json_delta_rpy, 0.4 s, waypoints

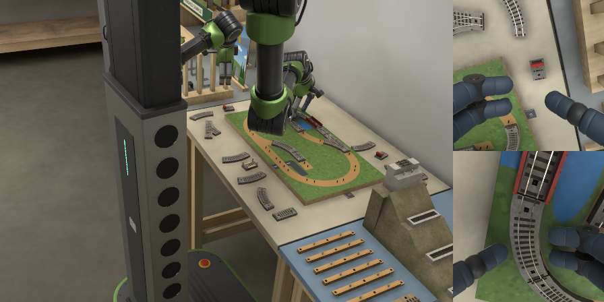R 510 91 875, 3 2 -100, -96 -26 -3, 35, tips 0 -27 129, 12 25 131, -12 25 131. L 300 271 974, 0 0 -100, 50 87 0, 28, tips 0 23 130, 12 -22 131, -12 -22 131. Base. Camera -514 -960 1663, 47 69 -55, 84 -54 4

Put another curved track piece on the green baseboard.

{"right": {"position": {"x": 0.2, "y": -1.2, "z": 24.4}, "rotation": {"roll": 0.0, "pitch": 0.0, "yaw": -0.5}, "thumb": {"thumb_x": 0.0, "thumb_y": -0.1, "thumb_z": -0.1}, "index": {"index_x": 0.0, "index_y": 0.2, "index_z": -0.1}, "middle": {"middle_x": 0.0, "middle_y": 0.2, "middle_z": -0.1}}, "left": {"position": {"x": -0.2, "y": -0.2, "z": 0.1}, "rotation": {"roll": 0.0, "pitch": -0.1, "yaw": 0.0}, "thumb": {"thumb_x": 0.0, "thumb_y": 0.1, "thumb_z": -0.1}, "index": {"index_x": 0.0, "index_y": -0.1, "index_z": -0.1}, "middle": {"middle_x": 0.0, "middle_y": -0.1, "middle_z": -0.1}}, "base": {"forward": 0.0, "left": 0.1, "turn_left": 0.0}}
